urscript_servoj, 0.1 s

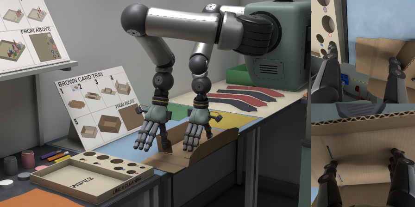R joints 96 6 -127 114 -53 -9 107, 366 -28 17, 1 1 -100, 8 100 1, 126, tips 0 -76 144, 23 74 146, 0 74 147, -23 74 147. L joints 101 24 -128 114 -72 -5 -97, 434 211 67, 2 28 -96, -7 -96 -28, 126, tips 0 76 145, 23 -73 149, 0 -74 147, -23 -73 149. Torso joints 765. Base. Camera -445 1613 646, 51 -82 -25, -85 -52 -1
servoj([1.6733, 0.1101, -2.2251, 1.9916, -0.9320, -0.1624, 1.8746]) # right
rq_move(0) # right
set_thumb([0.000, -0.076, 0.144]) # right
set_index([0.023, 0.074, 0.146]) # right
set_middle([0.000, 0.074, 0.147]) # right
set_ring([-0.023, 0.074, 0.147]) # right
servoj([1.7674, 0.4139, -2.2260, 1.9955, -1.2592, -0.0927, -1.6854]) # left
rq_move(0) # left
set_thumb([0.000, 0.076, 0.145]) # left
set_index([0.023, -0.073, 0.149]) # left
set_middle([0.000, -0.074, 0.147]) # left
set_ring([-0.023, -0.073, 0.149]) # left
set_torso([0.765])
set_base([0.000, 0.000, 0.0000])

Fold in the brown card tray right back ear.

servoj([1.6593, 0.0996, -2.2344, 1.9756, -0.9331, -0.1678, 1.8788]) # right
rq_move(19) # right
set_thumb([0.000, -0.068, 0.148]) # right
set_index([0.023, 0.068, 0.149]) # right
set_middle([0.000, 0.072, 0.148]) # right
set_ring([-0.023, 0.071, 0.148]) # right
servoj([1.8218, 0.4669, -2.2165, 2.0663, -1.2872, -0.0712, -1.6815]) # left
set_index([0.023, -0.078, 0.145]) # left
set_ring([-0.023, -0.078, 0.145]) # left
set_base([0.000, 0.000, 0.0002])
